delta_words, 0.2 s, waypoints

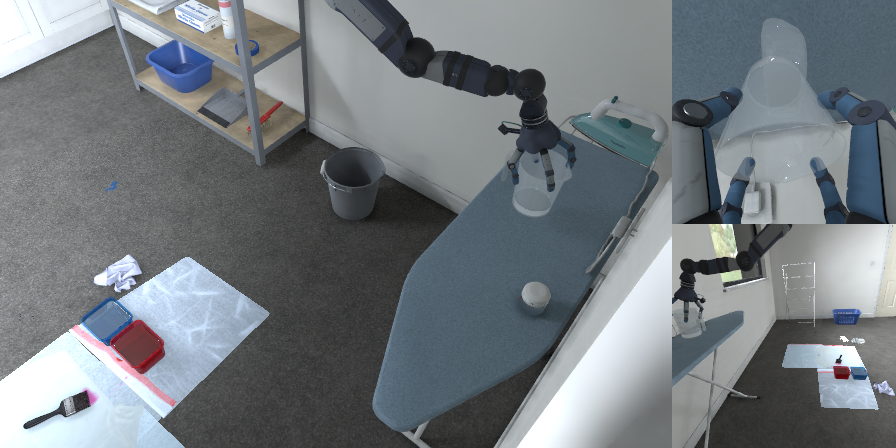R 522 950 994, 36 92 -16, 93 -35 6, 115, tips 0 -70 146, 62 -2 146, 0 61 146, -63 -3 146. Base. Camera 1994, 0 76 65, 100 1 0

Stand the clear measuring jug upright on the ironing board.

R right 1 up 1 tipaway 0 close 14t501546495i445488482m494458491r553498487
